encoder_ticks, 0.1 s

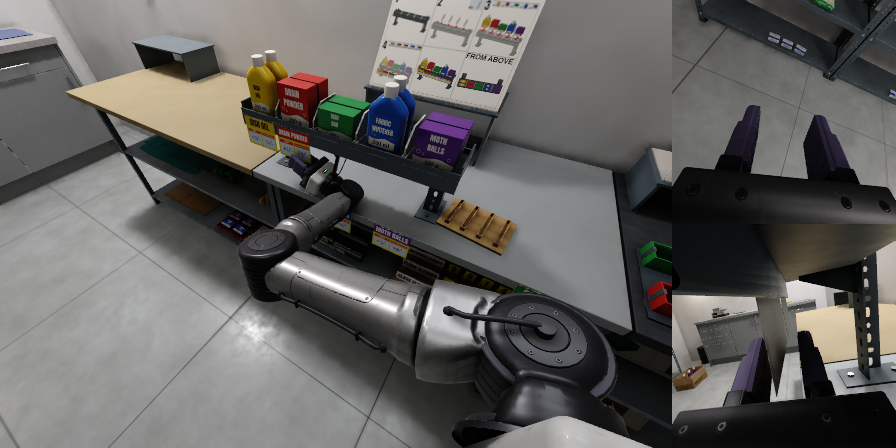R joints 75 6 106 91 37 -95 -102, 523 -647 935, 91 -18 37, -19 -98 -2, 28. L joints 52 117 -105 118 8 -68 -34, 130 758 803, 6 88 -46, 99 1 13, 44. Torso joints 199. Base. Head -69 46. Camera 189 -75 1350, 25 -65 -72, -93 -36 0
2906,2111,3255,3088,2465,971,892,28,2642,3383,848,3388,2143,1276,1661,44,199,0,0,2048,1264,2569

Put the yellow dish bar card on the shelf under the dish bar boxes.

2899,2114,3256,3118,2474,944,913,28,2642,3384,848,3388,2142,1276,1662,44,199,0,0,2048,1266,2569
